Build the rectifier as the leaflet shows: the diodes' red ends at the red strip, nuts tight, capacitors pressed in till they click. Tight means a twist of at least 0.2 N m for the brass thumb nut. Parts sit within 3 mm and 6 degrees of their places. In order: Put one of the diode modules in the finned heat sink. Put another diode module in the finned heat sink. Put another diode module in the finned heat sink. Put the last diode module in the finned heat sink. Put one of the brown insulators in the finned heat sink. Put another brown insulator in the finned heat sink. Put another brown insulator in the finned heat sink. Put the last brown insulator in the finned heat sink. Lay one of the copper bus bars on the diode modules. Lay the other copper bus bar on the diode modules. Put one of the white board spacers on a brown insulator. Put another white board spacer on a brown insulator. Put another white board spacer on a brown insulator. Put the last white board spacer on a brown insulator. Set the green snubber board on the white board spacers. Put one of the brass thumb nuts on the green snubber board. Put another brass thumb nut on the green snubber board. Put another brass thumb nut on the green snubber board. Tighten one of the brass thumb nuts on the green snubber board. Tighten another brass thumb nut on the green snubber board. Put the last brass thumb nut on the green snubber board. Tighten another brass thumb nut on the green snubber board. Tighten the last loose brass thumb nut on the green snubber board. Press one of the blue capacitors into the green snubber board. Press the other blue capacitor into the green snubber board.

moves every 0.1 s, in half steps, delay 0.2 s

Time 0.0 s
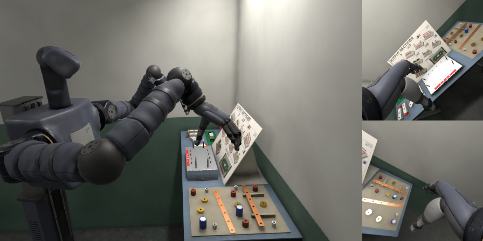C519 R523575419500600500598500481096t515488623i521606624m504606625r487607622l472604602e455557362 L489585539500600500402500519096t515512623i521394624m504394625r487393622l472396602e427591589

hold
R500496500 L500496500
R500488500e500488500 L500488500e500488500
R500478500e500476500 L500478500e500478500
R498468499e500468500 L498468499e500468500
R498458499e500462500 L498458499e500458500
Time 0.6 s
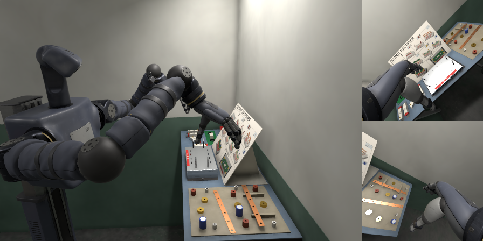C519 R523573419500600500598500481096t515488623i521606624m504606625r487607622l472604602e455556362 L489583539500600500402500519096t515512623i521394624m504394625r487393622l472396602e427589589

R500448500e499454502 L500448500e501448503
R500456500e499458502 L500456500e500456500
R500462500e500462500 L500460500e500460500
R500460500e500460500 L500460500e500460500
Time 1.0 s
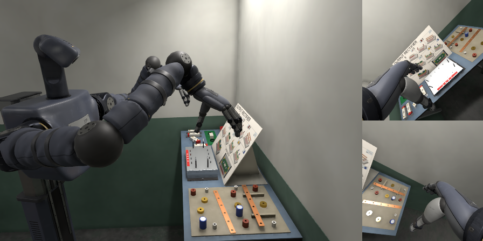C519 R523562419500600500598500481096t515488623i521606624m504606625r487607622l472604602e455545362 L489572539500600500402500519096t515512623i521394624m504394625r487393622l472396602e427578589

R500462500e500462500 L500462500e500462500
R498464499e500464500 L498466499e500466500
R498466499e500466500 L499466497e500466500
R500464500e500466500 L501464498e500464500
